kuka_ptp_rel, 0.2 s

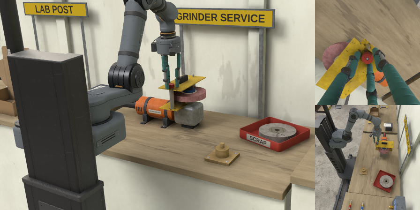R joints 19 -25 19 102 -19 69 -97, 554 -10 222, 1 0 -100, -100 10 -1, 38. Torso joints 749. Camera -927 -972 753, 77 54 -33, 55 -83 -6

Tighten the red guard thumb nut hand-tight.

PTP_REL {A1 2.72, A2 -3.40, A3 0.64, A4 -1.01, A5 0.25, A6 0.54, A7 -23.25}
